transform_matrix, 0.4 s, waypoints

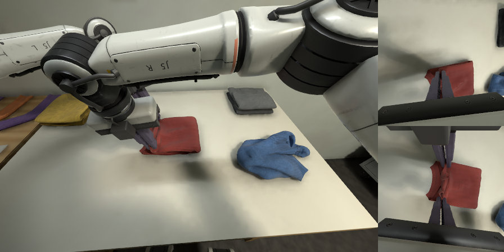R 390 126 49, 23 -13 -97, 11 -98 15, 4. L 510 141 49, -1 -33 -94, 11 -94 33, 6. Base. Head 3 46. Camera 151 4 376, 70 3 -72, 5 -100 0
right matrix: 0.968 0.109 0.228 0.390 0.141 -0.982 -0.127 0.126 0.210 0.155 -0.965 0.049; gripper: 0.004
left matrix: 0.994 0.111 -0.015 0.510 0.099 -0.938 -0.333 0.141 -0.050 0.329 -0.943 0.049; gripper: 0.006
base: 0.000 0.000 0.000
head: 0.050 0.798

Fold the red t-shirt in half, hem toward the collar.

right matrix: 0.966 0.115 0.230 0.390 0.145 -0.982 -0.118 0.129 0.213 0.147 -0.966 0.039; gripper: 0.000
left matrix: 0.994 0.110 -0.013 0.510 0.098 -0.933 -0.346 0.144 -0.050 0.342 -0.938 0.040; gripper: 0.007
